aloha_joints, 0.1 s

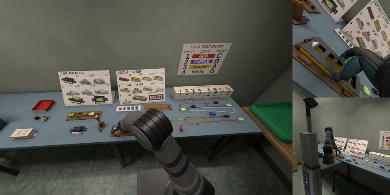R joints -49 34 -10 112 106 -19 -70, 455 256 42, 0 0 -100, 100 0 0, 52, tips 13 6 105, 18 70 105, 3 71 105. Torso joints 525. Base. Camera 22 154 723, 73 -5 -68, -7 -100 0
[-0.851, 0.590, -0.173, 1.955, 1.853, -0.332, -1.216, 0.65, 0.013, 0.006, 0.105, 0.018, 0.070, 0.105, 0.003, 0.071, 0.105, 0.525, 0.000, 0.000, 0.000]

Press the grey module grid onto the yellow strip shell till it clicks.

[-0.853, 0.591, -0.175, 1.957, 1.849, -0.331, -1.211, 0.47, 0.014, 0.031, 0.101, 0.017, 0.053, 0.103, 0.004, 0.062, 0.103, 0.525, 0.000, 0.000, 0.000]
